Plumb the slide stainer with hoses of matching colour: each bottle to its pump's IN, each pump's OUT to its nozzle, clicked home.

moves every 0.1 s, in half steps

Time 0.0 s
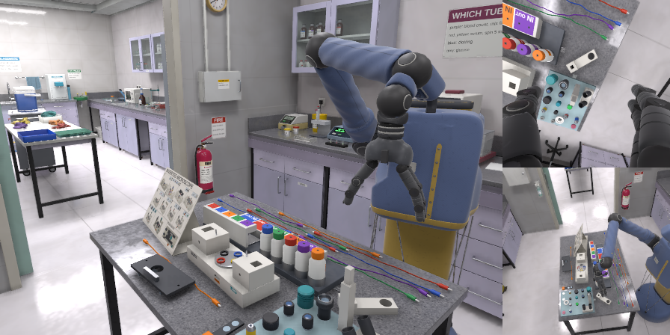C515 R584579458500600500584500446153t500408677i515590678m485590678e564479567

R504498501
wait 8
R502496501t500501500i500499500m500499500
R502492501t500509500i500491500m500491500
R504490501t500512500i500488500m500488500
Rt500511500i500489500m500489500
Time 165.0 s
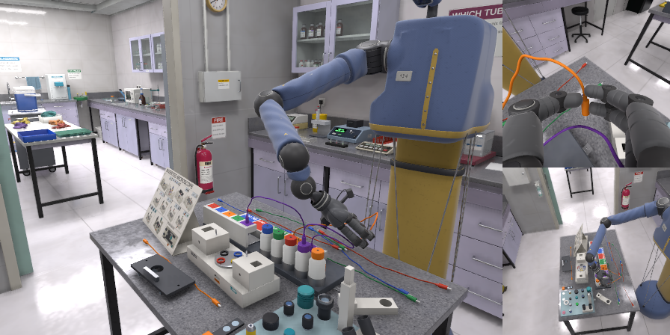C515 R589621495579560493488504401005t500483658i515506661m485515661e519531606

R493464496494544472500
R494466499491544473500
R494466499489544474500
R494466499488544476500
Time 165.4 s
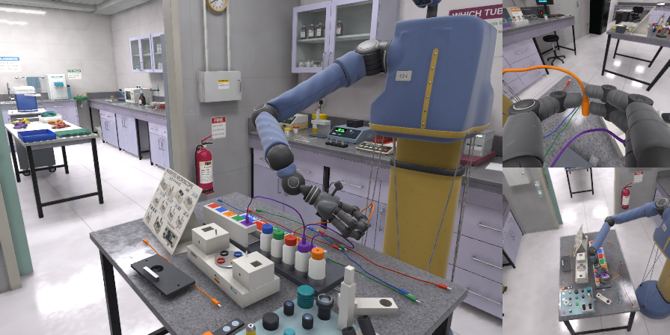C515 R587613493583543464458505409005t500483658i515506661m485515661e518548633

R494468499487546477500
R494470499484546478500
R491472500482544479500
R490476502482544482500
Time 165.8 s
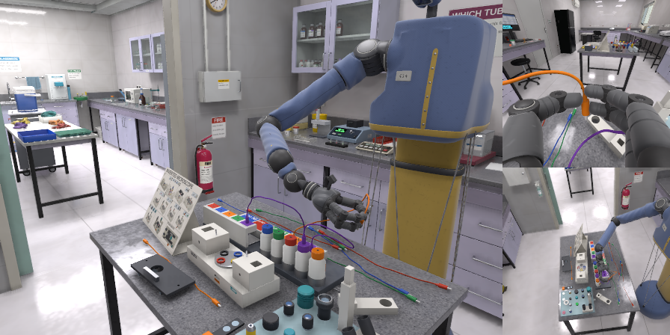C515 R585606492572526436433505426005t500483658i515506661m485515661e524563658

R490478502481546484500
R490480502481546485500
R487484504481546488500e561562581
R484486505484548492500e562558571
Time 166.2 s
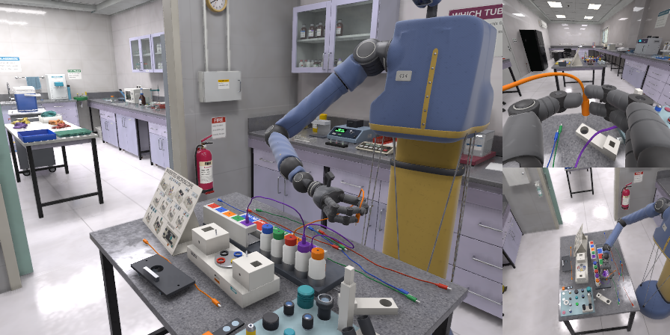C515 R581602492550511414413506451005t500483658i515506661m485515661e535577676

R482488504489550494500e565558561
R482492504493550496500e569556549
R479496505496550500500e572554540
R476502508499552502500e576558528
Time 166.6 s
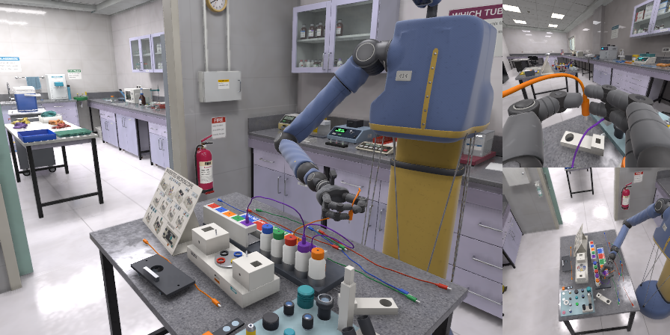C515 R575600493517505402402506483005t500483658i515506661m485515661e548588686

R475508509500552500500e584564516
R473514509498552499500e592566505
R471518508500552500500e601568492
R469524508500552500500
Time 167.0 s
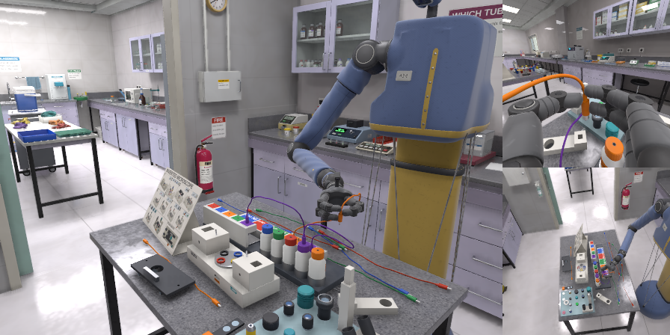C515 R566603495481505402402506519005t500483658i515506661m485515661e566600688

R469528508500550500500
R469532508501552498500
R469536508501552498500
R471540508500552500500e622554426
